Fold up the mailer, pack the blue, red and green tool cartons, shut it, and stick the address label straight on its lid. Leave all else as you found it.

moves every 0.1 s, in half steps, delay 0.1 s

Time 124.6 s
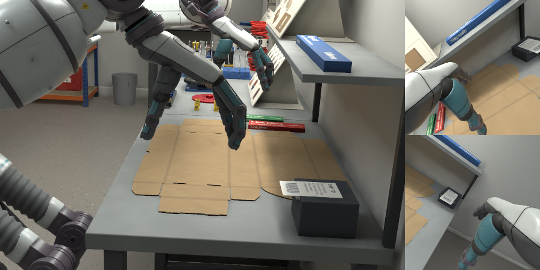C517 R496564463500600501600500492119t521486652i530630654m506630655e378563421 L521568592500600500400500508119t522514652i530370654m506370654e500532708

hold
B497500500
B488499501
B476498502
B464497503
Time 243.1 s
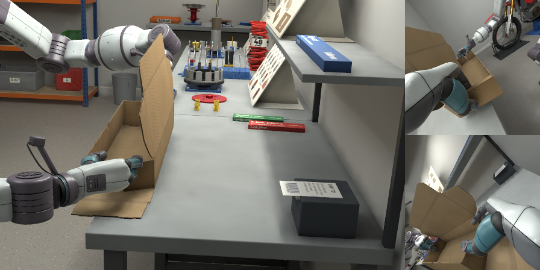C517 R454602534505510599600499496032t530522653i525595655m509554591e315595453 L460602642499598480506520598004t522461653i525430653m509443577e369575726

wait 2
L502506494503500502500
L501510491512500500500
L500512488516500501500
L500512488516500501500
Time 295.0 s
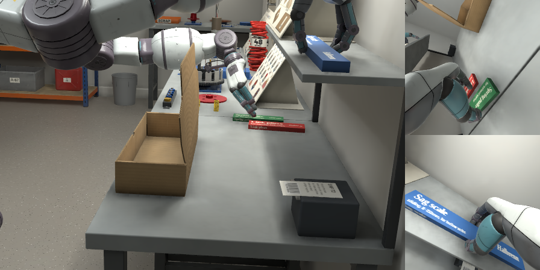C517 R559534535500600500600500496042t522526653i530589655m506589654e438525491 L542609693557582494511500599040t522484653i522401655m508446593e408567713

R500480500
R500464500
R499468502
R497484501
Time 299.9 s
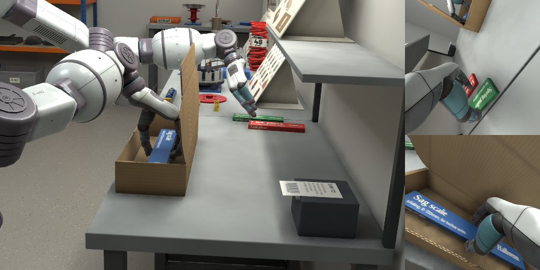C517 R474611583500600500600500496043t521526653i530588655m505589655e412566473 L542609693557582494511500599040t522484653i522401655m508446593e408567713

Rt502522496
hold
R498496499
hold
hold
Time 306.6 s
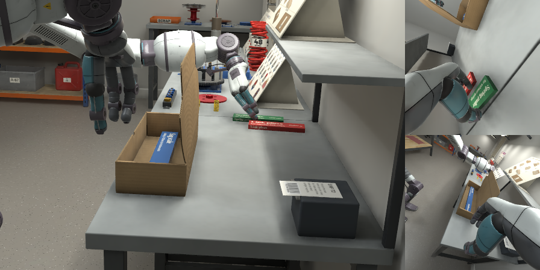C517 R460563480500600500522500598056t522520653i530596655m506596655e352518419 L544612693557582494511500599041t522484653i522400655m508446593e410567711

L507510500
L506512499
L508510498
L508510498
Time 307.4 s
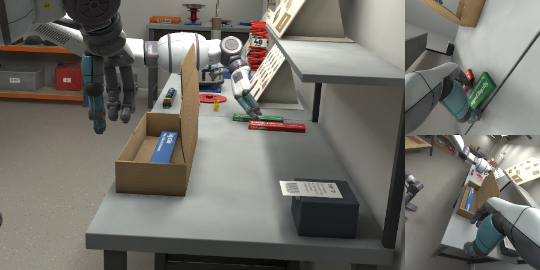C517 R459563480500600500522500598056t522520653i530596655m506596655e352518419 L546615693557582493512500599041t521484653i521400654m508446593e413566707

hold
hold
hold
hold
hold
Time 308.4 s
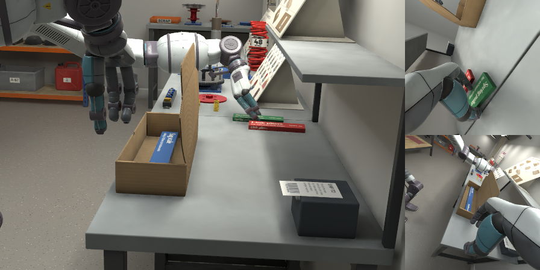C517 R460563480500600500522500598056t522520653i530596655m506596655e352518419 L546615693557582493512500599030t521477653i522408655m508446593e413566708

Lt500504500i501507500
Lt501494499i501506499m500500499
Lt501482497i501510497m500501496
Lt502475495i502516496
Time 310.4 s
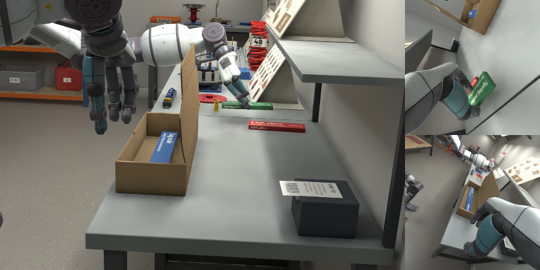C517 R460563480500600500522500598056t522520653i530596655m506596655e352518419 L533602691557582502498499600027t522475653i522411654m508445579e399570719

L394466461497470498500
L388472452496468500500
L387472447496468500500
L394476442497470498500
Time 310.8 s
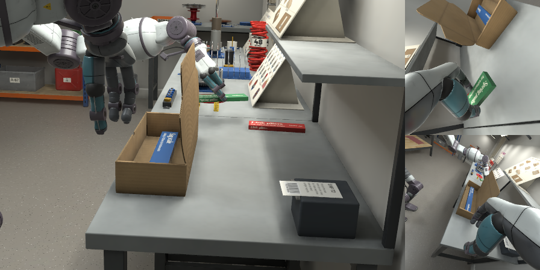C517 R460563480500600500522500598056t522520653i530596655m506596655e352518419 L510595683556582514474501597027t522475653i522411654m508445579e375571733

L406480443497472498500
L419484441497474501500
L425484438497474501500
L430484434497474501500
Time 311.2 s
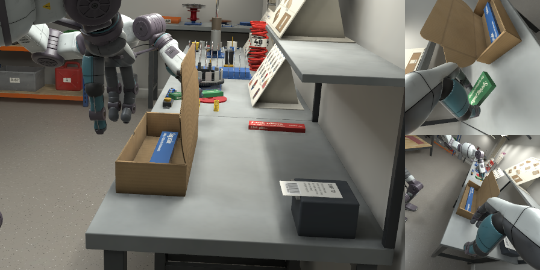C517 R460563480500600500522500598056t522520653i530596655m506596655e352518419 L491591672553581524455503589027t522475653i522411654m508445579e360571739

L433484431499476502500
L440484426499476502500
L447484423499476502500
L452484419499474502500
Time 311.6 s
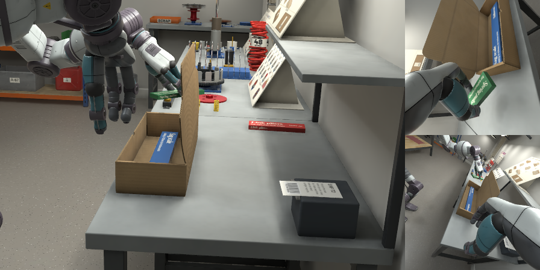C517 R460563480500600500522500598056t522520653i530596655m506596655e352518419 L477588657547582532439504579027t522475653i522411654m508445579e358580734

L457486415502474501500e549568420
L463486410502476501500e560568406
L466488405501476503500
L472490399501474503500
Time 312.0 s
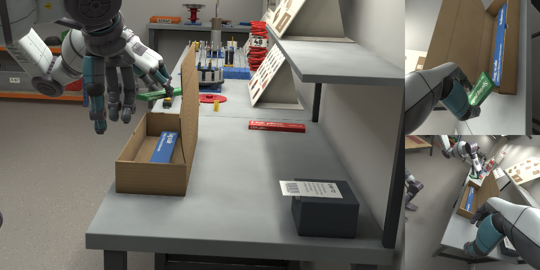C517 R460563480500600500522500598056t522520653i530596655m506596655e352518419 L468585640541582540426504567027t522475653i522411654m508445579e367593718

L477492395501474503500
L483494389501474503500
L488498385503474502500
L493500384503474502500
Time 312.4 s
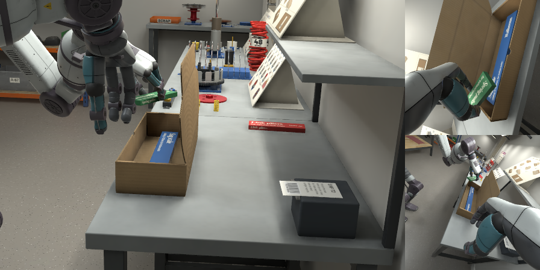C517 R460563480500600500522500598056t522520653i530596655m506596655e352518419 L463583619531583546414504552027t522475653i522411654m508445579e382604693

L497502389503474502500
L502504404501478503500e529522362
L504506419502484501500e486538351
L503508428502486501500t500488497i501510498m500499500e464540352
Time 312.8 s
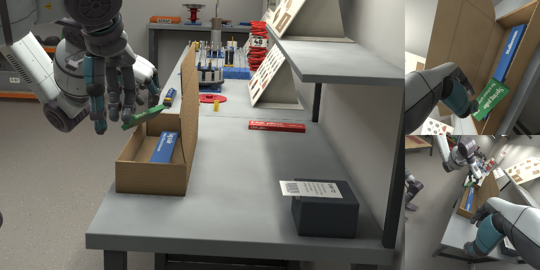C517 R460563480500600500522500598056t522520653i530596655m506596655e352518419 L463584599522583551407502536001t523458650i525429650m508445579e393608664

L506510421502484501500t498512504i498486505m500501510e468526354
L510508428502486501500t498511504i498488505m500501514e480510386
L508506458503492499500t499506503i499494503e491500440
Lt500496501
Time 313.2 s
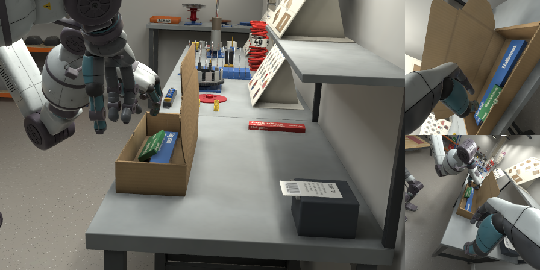C517 R460563479500600500522500598056t522520653i530596655m506596655e352518419 L464585584515583554403501525010t521464653i523420655m509446590e387614635

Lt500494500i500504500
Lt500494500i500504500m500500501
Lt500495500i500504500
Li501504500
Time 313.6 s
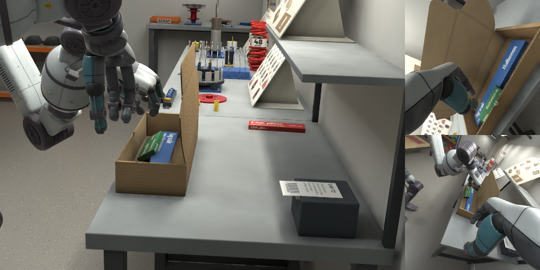C517 R460563480500600500522500598056t522520653i530596655m506596655e352518419 L464585584515583554403501525001t522457653i524425655m509446593e387614633

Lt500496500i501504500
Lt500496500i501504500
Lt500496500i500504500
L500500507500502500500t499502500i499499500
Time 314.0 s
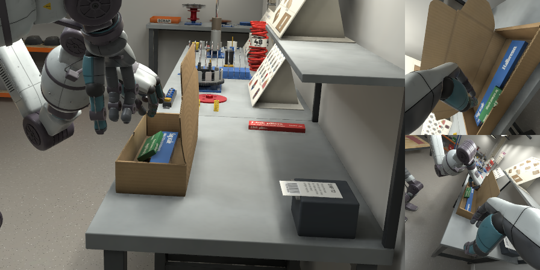C517 R460563480500600500522500598056t522520653i530596655m506596655e352518419 L464585584515582554403501525000t522452653i525430655m509446593e387614633

L504500543501512498500
L507500583501524498500t500503500i500498500
L507500609499530497500t500504500i499496500
L509500612498532496500t500502500i500498500e462508627
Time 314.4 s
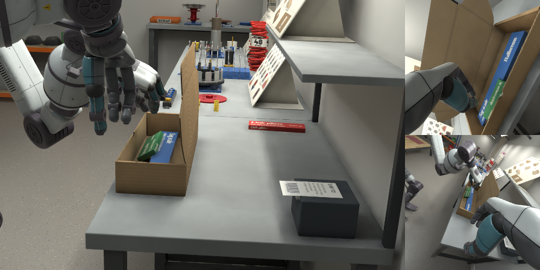C517 R460563480500600500522500598056t522520653i530596655m506596655e352518419 L465585598524582552408502539000t521455653i524428655m509446593e383616648

L509504608500532496500t500505500i499495500e457500631
L511504606500530496500t500502500i500499500e452494631
L513504603500530496500t500505500i499496500
R499502509500504500500 L514506604499528497500t500502500i500499500
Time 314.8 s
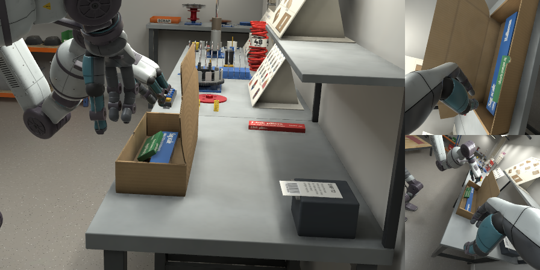C517 R460563480500600500522500598056t522520653i530596655m506596655e352518419 L468586617536581546417505556003t521459653i524425655m509446593e376616669

R499506549500520496500 L517506601499526497500t500505500i499495500
R500514593502536489500t500499500i500501500m500501500 L519508597499526497500t500501500i500498500
R503516618502546485500 L520508596500526496500t500504500i499495500
R505518619504548483500 L523508595500526496500t501501500i500499500
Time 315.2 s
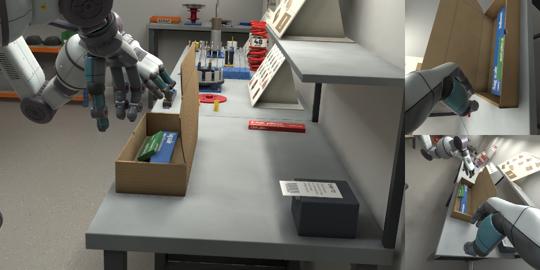C517 R460565492505600500539498592057t522520653i530597655m506597655e350517418 L471587637546580538430506572008t521463653i523421655m509446593e365610694

R505518615505548484500 L528510594501524498500t500505500i499496500
R504518609508546484500t500499500m500501500 L533512590501524498500t500501500i500499500e458448585
R503518606509544487500 L539514584501524498500t500504500i499496500e467450571
R500518604509544489500m500500499e546548517 L544516580501522498500t500502500e479450563
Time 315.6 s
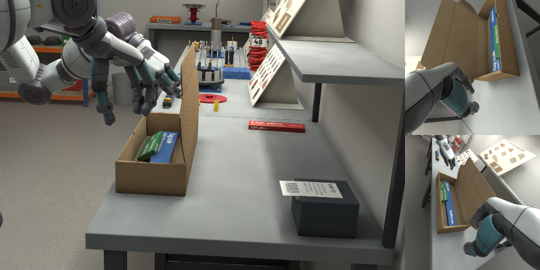C517 R461568515514599500567490574058t521519653i530597655m506597655e352520419 L478589655554579530444506583013t521466653i523418655m509446593e355600715

R502520605509546489500i500501500m500501500 L553518574501522498500t500503500i499497500e493452555
R503524606508546491500m499500500 L560520566502522497500t500501500e507456545
R505528608509546494500t500499500m500501500 L569522558502522497500t501503500i500497500e526462531
R508530607509546496500 L579524548501522498500t501502500i500498500e541470517
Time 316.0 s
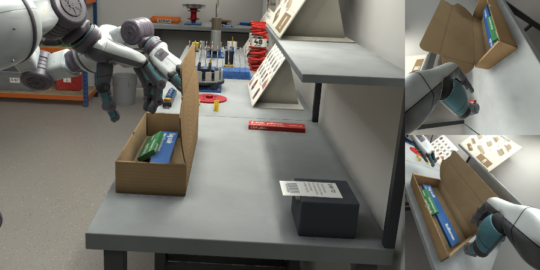C517 R462573537519598501586483548059t521518653i530598655m505598655e365532424 L489592670559577522459506591018t521469653i522415655m509446593e353590726

R513536603507544500500i500501500 L588524537501524498500t500503500i500497500e561478501
R518540599506540502500 L594528524503524499500t500501500i500499500e575486486
R522546588503536502500t500499500m500501500 L602530511503524499500t500503500i500497500e589492472
R527552577502532504500 L610530499503526499500t500501500i500498500e602494456
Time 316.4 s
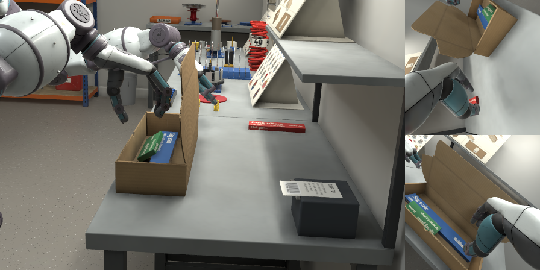C517 R465581560518598501597482516061t521518653i530599655m506599654e392557447 L511599676563577512477504597022t522471653i523412655m509446593e370584725

R531556560501526506500 L614530489503526499500t500503500i499497500e612492443
R533556545501520506500 L616528481504526500500t500506500i499495500e617488435
R528558530501516506500 L614526478504524500500t500509500i499492500
R526558519501512506500 L609524477504524500500t500511500i499490500
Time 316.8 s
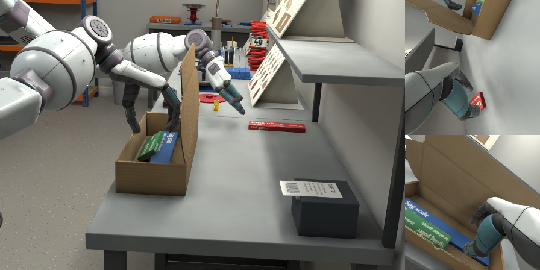C517 R470592569514599500599486501061t521517653i530599655m506599654e400566459 L532604674564577503493502600029t521476653i522408655m509446593e388583716

R519558512502508504500 L601524479504522500500t500511500i500489500
R510560506501506503500 L593526481503520499500t500509500i500492500
R505546503 L566520485503514499500
R502522501
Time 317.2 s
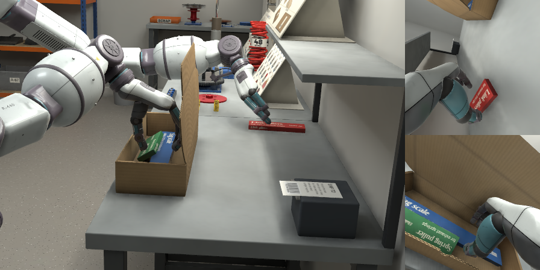C517 R474604572511599499599489495061t521517653i530599655m506599654e400573465 L553609671564576493509501600047t521488653i522395655m509446593e411575701

L504502498
hold
R499498502502500501500
hold
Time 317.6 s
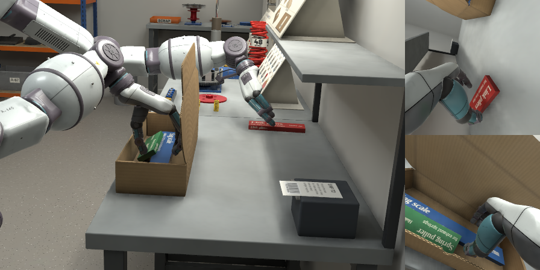C517 R474605572511599499599489495061t521517653i530599655m506599654e399574466 L554610670564576494510500600049t521490653i521395655m509446593e416573698

hold
L501500498
R500500500 L501500498
hold
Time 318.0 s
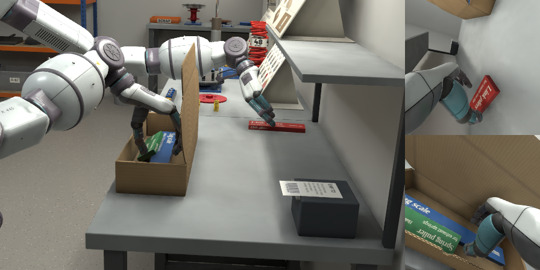C517 R474605572511599500599489495061t521517653i530599655m506599654e399574466 L555610670564576494510500600049t521490653i521395655m509446593e416573697

hold
R500516500
R500532500e493506500
R499542502497498501500e493508500
R499538502e492508502
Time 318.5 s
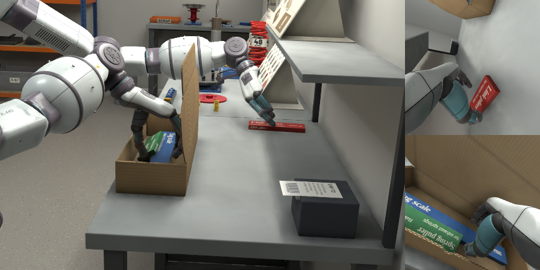C517 R474608572510599500599490495061t521517653i530599655m506599654e398575466 L555610670564577494510500600049t521490653i521395655m509446593e416573697

R499526502
hold
hold
Rt500503500i500496500m500497500
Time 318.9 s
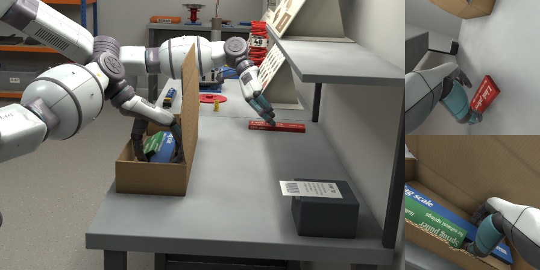C517 R474613572510600499599490496061t521517653i530599655m506599654e398576466 L555610670564576494510500600049t521490653i521395655m509446593e416572697

Rt500507500i500493500m500493500
Rt500510500i500490500m500490500
Rt500512500i500490500m500489500
Rt500511500i500499500m500498500
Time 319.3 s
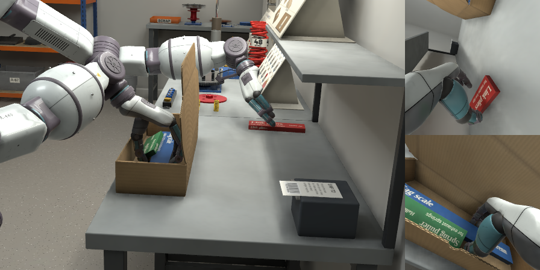C517 R473613572509600499599491496052t521520653i530592655m506593654e398576466 L555610670564576494510500600049t521490653i521395655m509446593e416572697

Rt500499500i500498500m499500500
Rt501509498i500492498m500497499
Rt502518496i500485497m500493498
Rt502526494i500482495m501491497
hold
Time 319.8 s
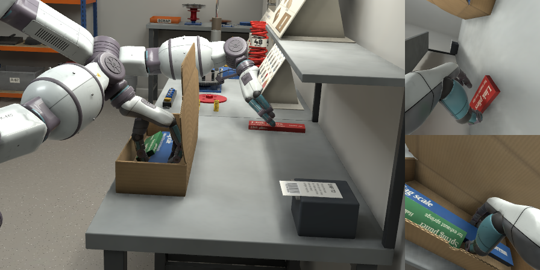C517 R474613572510600499599490496044t521524653i530588655m506588654e398576466 L555610670564576494510500600049t521490653i521395655m509446593e416572697

Rt502526494i500482496m500491498
hold
Rm500492498
R500500500
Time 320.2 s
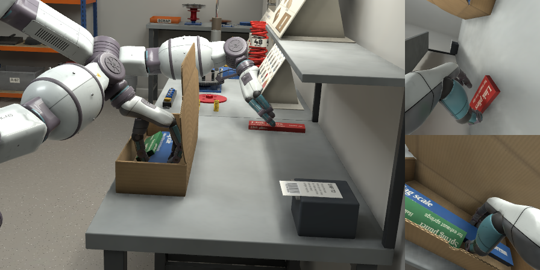C517 R474613572510600499599490496042t521524653i530587655m506588654e398576466 L555610670564576494510500600049t521490653i521395655m509446593e416572697

R511500498501502498500
R528498494501504498500
R530500493
R518504497
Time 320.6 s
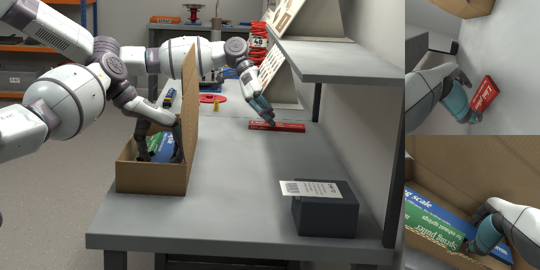C517 R477613571510600499599490494042t520524653i530586655m506588654e398576467 L555610670564576494510500600049t521490653i521395655m509446593e416572697

hold
hold
hold
hold
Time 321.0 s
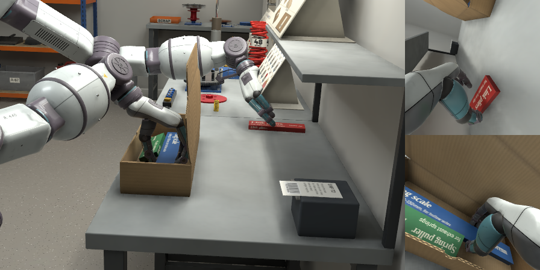C517 R478613571510600499599490494042t520524653i530586655m506588654e399576467 L555610670564576494510500600049t521490653i521395655m509446593e416572697

R500500500500500500500
hold
Rt504527494i499483495
hold
R500502500t505535490i499478493m500489496
Rt506538489i499475492m500488496
R500504500498502499500t505534491i499478494m500489497
Rt505529493i499481495m501491497
R498504499t503518497i500489498m500494499
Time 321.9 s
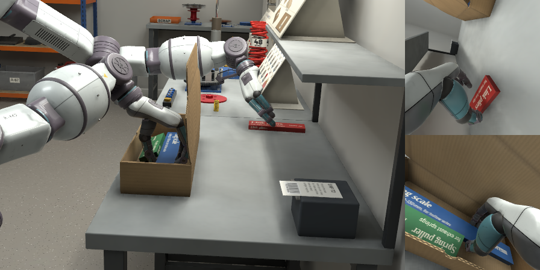C517 R478613571510599499599490494042t520525653i530586655m506587654e399576467 L555610670564576494510500600049t521490653i521395655m509446593e416572697

Rt501503500i500498500m500499500
R498504499t500499500i500500499m499500500
Ri500500499
Rt500499500m500500499
Ri500501500m500501499
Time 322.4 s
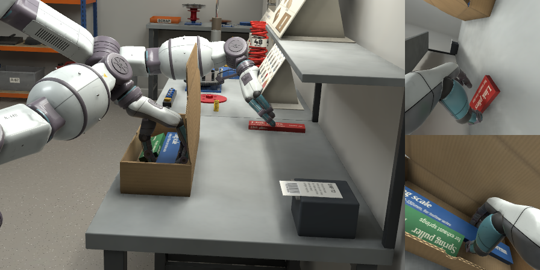C517 R478613571510599499599490494045t520523653i530589654m505589655e399576468 L555610670564577494510500600049t521490653i521395655m509446593e416572697

Rt500495500i500503500m500504499
Rt501493500i500508500m501507500
Rt502492500m501508500
Ri500504500m501507500
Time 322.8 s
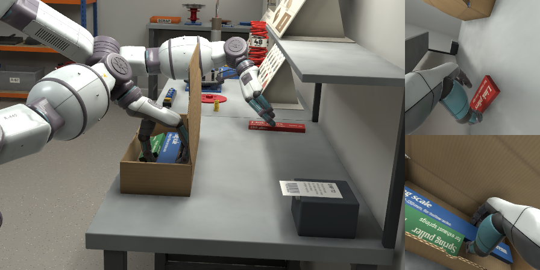C517 R478613571510599499599490494051t520522653i530595654m506593654e399576468 L555610670564576494510500600049t521490653i521395655m509446593e416572697

R499494502t502493501i500500501m500506500
R496468502i500499500
R495450508499498497500t500504501i500497500m500498501
R489452521500498496500i500495499m500496500
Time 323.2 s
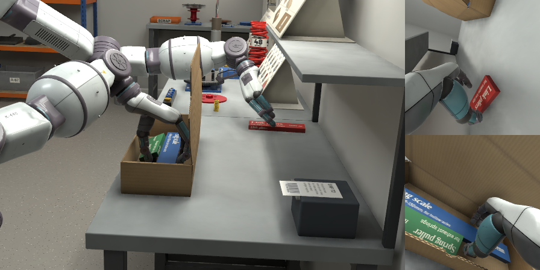C517 R477609572511599499599489494062t522515653i530596655m506598654e399576468 L555610670564577494510500600049t521490653i521395655m509446593e416572697

R483466534500496493500t499508500i500495500m500493500e519498519
R483476546499496490500t500505500i500495500e522502526
R488484552499498490500t500505499i500496500m500495500
R491496558500500493500t500505499i500495500m500495500
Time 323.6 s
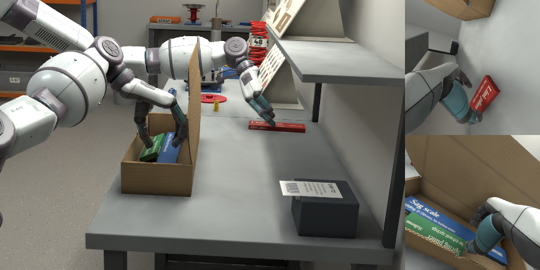C517 R474602579516599499599483496046t522524654i530590655m506592654e403575471 L555610670564577494510500600049t521490653i521395655m509446593e416572697

R494504558499500494500t500504500i500495500m500495500
R496510554499500494500t500503500m500495500e519516545
R499516542t500503500
R503522521t500501500m499500500
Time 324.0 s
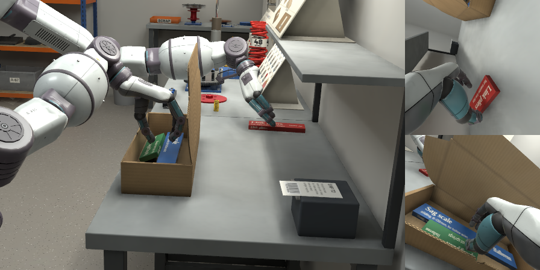C517 R474603592521598499598479496035t522529653i530584655m506585654e407579482 L555610670564577494510500600049t521490653i521395655m509446593e416572697

R508528505t500508499i500494499m500498500
R511526498t500501500i500499500m500499500
R513522499t500503500i500499500
R517530496t501511498i500496499m500497499
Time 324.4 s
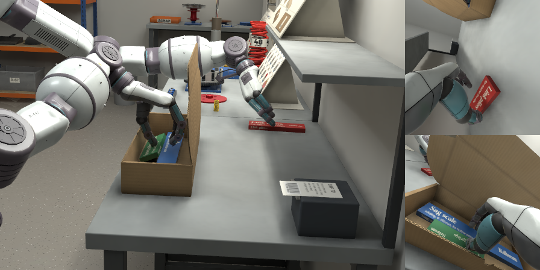C517 R474606592520598499598480496032t521530653i530581654m506584654e407581483 L554609670564576494510500600049t521490653i521395655m509446593e416572697

R517536496499500497500t502517496i500491497m500495498
Rt502516497i500494498m500496499
R513522494t501499501i500507502m500503501
R503476499e509488496
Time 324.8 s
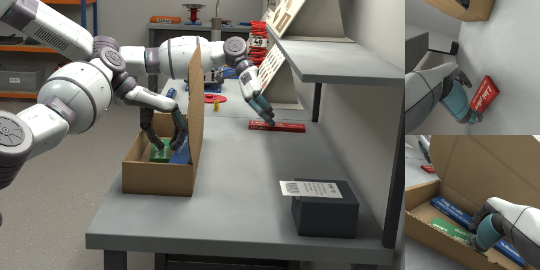C517 R477610592520598499598480496012t522544650i530575652m506580653e406582483 L555610670564577494510500600049t521490653i521395655m509446593e416572697

R488436492500500500500t499485503i500509502m500505501e519474493
R476406478500500504500t500492501m500503500e520464484
R473402452500494512500t500497500m500502500e510454459
R477414421499478513500t500498500i500503500m500503500e485438415
